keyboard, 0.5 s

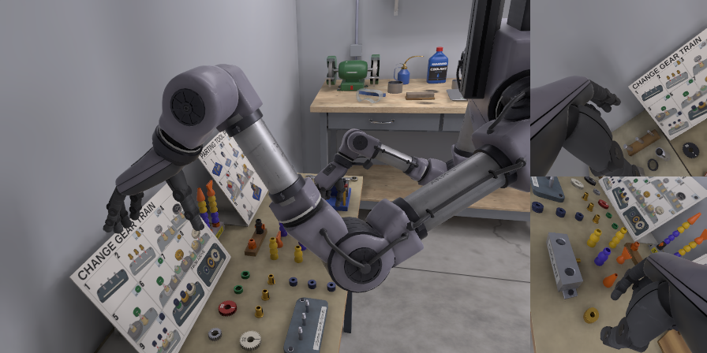R 154 676 1097, 0 100 0, -91 0 -42, 24, tips 15 18 125, 23 70 126, 5 44 74, -11 40 66, -27 38 59. L -186 322 515, 0 100 0, 96 0 -28, 96, tips 15 12 123, 26 -105 124, 5 -106 125, -16 -106 122, -40 -102 103. Base. Camera 759, -4 45 89, 100 8 0

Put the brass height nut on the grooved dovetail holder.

R> a4 f22 s7 q3 x4 thumb 0 8 0 index 0 2 0 middle 0 -1 0 little 0 0 1
